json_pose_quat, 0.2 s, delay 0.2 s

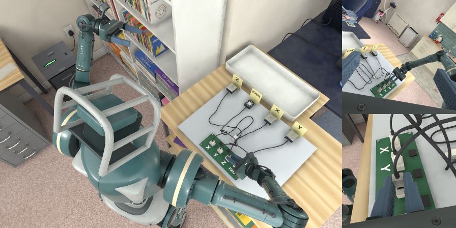R 312 -326 65, 36 77 -53, 91 -42 1, 15. L 467 183 521, 8 -99 -12, -92 -12 37, 110. Base. Camera -134 -317 1236, 41 26 -87, 41 -91 -8
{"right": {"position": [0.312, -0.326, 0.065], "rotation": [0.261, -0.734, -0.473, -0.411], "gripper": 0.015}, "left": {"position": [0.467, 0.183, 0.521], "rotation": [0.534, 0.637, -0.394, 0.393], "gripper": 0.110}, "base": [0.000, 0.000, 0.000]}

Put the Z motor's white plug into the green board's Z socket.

{"right": {"position": [0.312, -0.326, 0.053], "gripper": 0.000}}
